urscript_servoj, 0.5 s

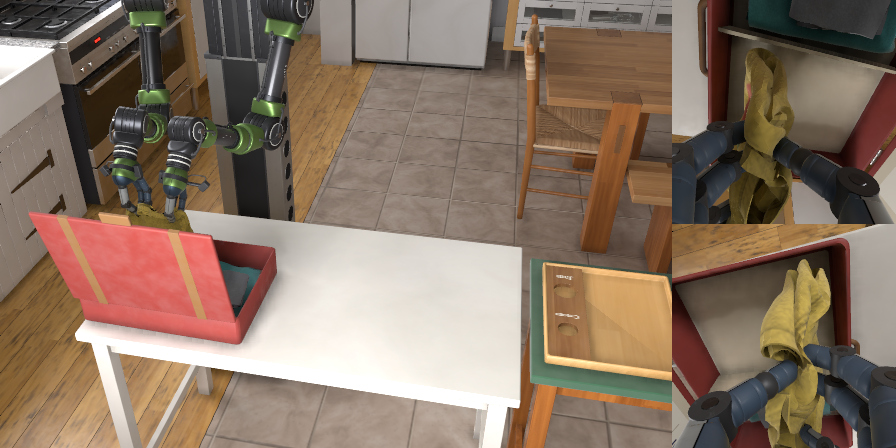R joints -18 18 103 -11 -76 -154, 618 -50 205, 11 16 -98, -99 11 -9, 2, tips 0 2 142, 12 22 144, -12 20 147. L joints -16 19 101 -9 -75 -153, 632 55 205, 10 -19 -98, 99 14 7, 5, tips 0 -2 142, 12 -26 145, -12 -21 146. Torso joints 657. Base. Camera 2033 859 1232, -80 -21 -56, -24 97 -1
servoj([-0.3171, 0.3123, 1.8020, -0.1878, -1.3260, -2.6873]) # right
rq_move(251) # right
set_thumb([0.000, 0.002, 0.142]) # right
set_index([0.012, 0.022, 0.144]) # right
set_middle([-0.012, 0.020, 0.147]) # right
servoj([-0.2860, 0.3403, 1.7601, -0.1562, -1.3166, -2.6672]) # left
rq_move(246) # left
set_thumb([0.000, -0.002, 0.142]) # left
set_index([0.012, -0.026, 0.145]) # left
set_middle([-0.012, -0.021, 0.146]) # left
set_torso([0.657])
set_base([0.000, 0.000, 0.0000])

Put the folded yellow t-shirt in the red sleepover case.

servoj([-0.3167, 0.3189, 1.8142, -0.1873, -1.3427, -2.6908]) # right
rq_move(255) # right
set_thumb([0.000, 0.023, 0.127]) # right
set_index([0.012, 0.007, 0.139]) # right
set_middle([-0.012, -0.008, 0.135]) # right
servoj([-0.2857, 0.3458, 1.7720, -0.1563, -1.3329, -2.6692]) # left
rq_move(255) # left
set_thumb([0.000, -0.023, 0.127]) # left
set_index([0.012, -0.008, 0.140]) # left
set_middle([-0.012, 0.006, 0.135]) # left
set_torso([0.618])
set_base([0.000, 0.000, -0.0001])
